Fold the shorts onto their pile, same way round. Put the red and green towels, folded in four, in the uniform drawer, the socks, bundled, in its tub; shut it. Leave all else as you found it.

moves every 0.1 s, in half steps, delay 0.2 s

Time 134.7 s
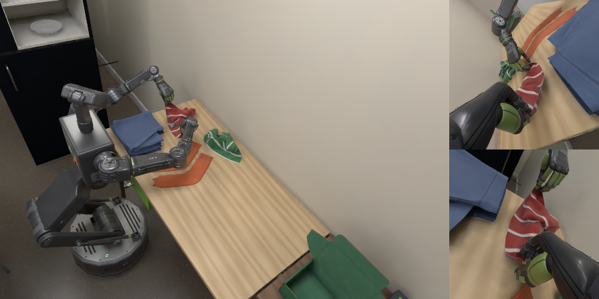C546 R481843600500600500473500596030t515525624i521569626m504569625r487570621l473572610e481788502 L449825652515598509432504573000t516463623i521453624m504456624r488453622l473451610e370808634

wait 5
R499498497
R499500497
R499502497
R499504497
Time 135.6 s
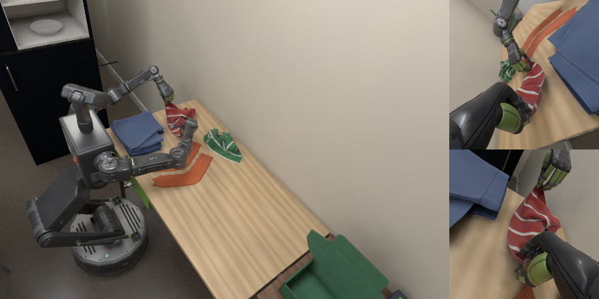C546 R481844600500600500473500596030t515525624i521569626m504569625r487570621l473572610e481789502 L449825652515598509432504573000t516463623i521453624m504456624r488453622l473451610e370808634

R499504497
R499504497
R499506497
Rm500501500
Ri499502500
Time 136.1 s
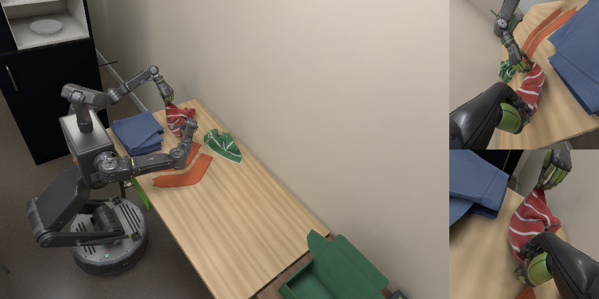C546 R481845600500600501473499596029t515525624i521568625m504569625r487570621l473572610e481790502 L449825652515598509432504573000t516463623i521453624m504456624r488453622l473451610e370808634

hold
hold
hold
Ri500502500
Ri500503500
Rt500499500m500502501
R500504496
Ri501502501
hold
Ri501501501
hold
hold
hold
hold
Ri500501500
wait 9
Rt500504500i500497500m500498501r500497500l500497500
Rt500505500i500495500m500495500r500496500l500495500
Rt500505500r500496500
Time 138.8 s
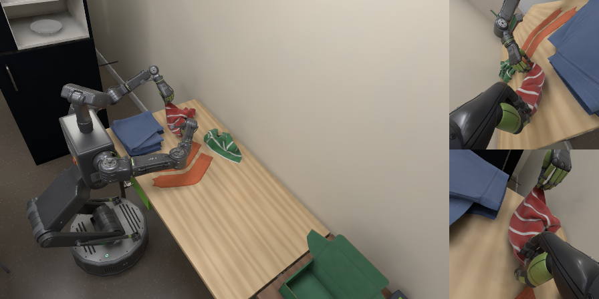C546 R481845600500600501473499596031t515524624i521570625m504569625r487570621l473572610e481790502 L449825652515598509432504573000t516463623i521453624m504456624r488453622l473451610e370808634

Rt500505500i500495500m500495500r500496500l500495500
Rt500504500i500495500m500495500r500496500l500494500
Rt500504500i500495500m500495500r500496500l500494500
Rt500505500i500495500m500495500r500496500l500494500
